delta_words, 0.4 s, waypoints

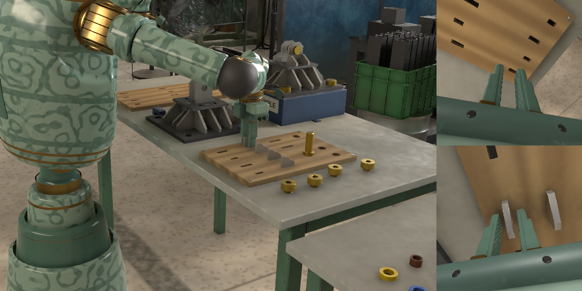R 98 526 1446, 0 100 0, 54 0 -84, 23. L -267 391 1950, -1 100 1, -66 0 -75, 18. Base. Camera 1376, 1 35 94, 100 -2 0

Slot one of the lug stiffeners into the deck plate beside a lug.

R right 0 tipleft 1 close 23 L right 0 B500500500
